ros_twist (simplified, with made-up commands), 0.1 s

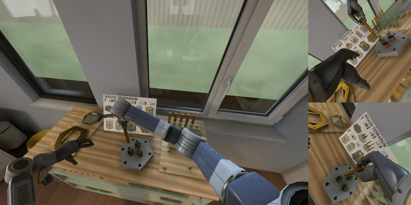R 536 126 261, -14 -4 -99, 97 22 -15, 5, tips 15 36 125, 24 56 126, 6 55 125, -10 42 56, -22 42 51. L 446 355 174, 26 -22 -94, -72 60 -34, 96, tips 15 12 123, 21 -106 124, 4 -106 125, -13 -107 122, -28 -104 102. Base. Camera 118 -5 802, 75 -7 -65, -9 -100 0

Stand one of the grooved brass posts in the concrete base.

right_twist: {linear: {x: 0.016, y: 0.136, z: -0.145}, angular: {x: -0.05, y: 0.02, z: 0.10}}
right_gripper: {position: 0.000}
right_thumb: {thumb_x: 0.000, thumb_y: 0.000, thumb_z: 0.000}
right_index: {index_x: 0.000, index_y: 0.000, index_z: 0.000}
right_middle: {middle_x: 0.000, middle_y: 0.000, middle_z: 0.000}
right_ring: {ring_x: 0.000, ring_y: 0.000, ring_z: 0.000}
right_little: {little_x: 0.000, little_y: 0.000, little_z: 0.000}
left_twist: {linear: {x: 0.000, y: 0.000, z: 0.000}, angular: {x: 0.00, y: 0.00, z: 0.00}}
left_gripper: {position: 0.096}
left_thumb: {thumb_x: 0.000, thumb_y: 0.000, thumb_z: 0.000}
left_index: {index_x: 0.000, index_y: 0.000, index_z: 0.000}
left_middle: {middle_x: 0.000, middle_y: 0.000, middle_z: 0.000}
left_ring: {ring_x: 0.000, ring_y: 0.000, ring_z: 0.000}
left_little: {little_x: 0.000, little_y: 0.000, little_z: 0.000}
cmd_vel: {linear: {x: 0.000, y: 0.000}, angular: {z: 0.00}}
